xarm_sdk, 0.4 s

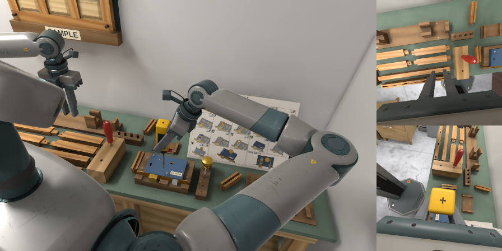R 474 19 210, -14 48 -86, 96 28 0, 42. L 426 385 231, -1 0 -100, 28 -96 0, 24. Base. Camera -41 -332 805, 69 34 -64, 47 -88 5
right.set_servo_cartesian([473.7, 18.7, 209.6, -179.9, -30.2, 106.1])
right.set_gripper_position(278)
left.set_servo_cartesian([425.5, 384.8, 231.1, 179.9, 0.5, 16.2])
left.set_gripper_position(162)
base.move(0.0, 0.0, 0.0)

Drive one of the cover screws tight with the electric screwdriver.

right.set_servo_cartesian([477.4, 7.9, 200.2, -179.7, -29.9, 106.0])
right.set_gripper_position(200)
left.set_servo_cartesian([425.7, 385.6, 231.2, 179.9, 0.5, 16.2])
